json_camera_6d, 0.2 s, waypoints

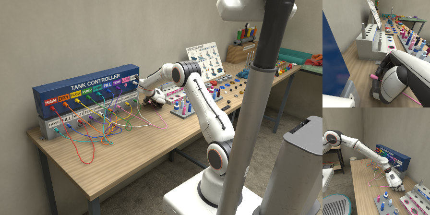R -75 -21 1645, -35 55 76, 82 -22 53, 5, tips 24 48 154, 25 86 156, 9 61 105, -14 57 94, -31 56 85. Base. Camera 746, 6 -88 -46
{"arm": {"position": [-0.075, -0.021, 1.645], "rotation": [-0.461, -0.805, 0.374, 0.817, -0.221, 0.533], "gripper": 0.005, "thumb": [0.024, 0.048, 0.154], "index": [0.025, 0.086, 0.156], "middle": [0.009, 0.061, 0.105], "ring": [-0.014, 0.057, 0.094], "little": [-0.031, 0.056, 0.085]}, "base": [0.000, 0.000, 0.000]}

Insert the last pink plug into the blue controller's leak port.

{"arm": {"position": [-0.075, -0.017, 1.646], "rotation": [-0.462, -0.803, 0.377, 0.817, -0.220, 0.533], "gripper": 0.001, "thumb": [0.024, 0.052, 0.155], "index": [0.026, 0.082, 0.157], "middle": [0.009, 0.062, 0.105], "ring": [-0.014, 0.057, 0.093], "little": [-0.030, 0.056, 0.085]}, "base": [0.000, 0.000, 0.000]}
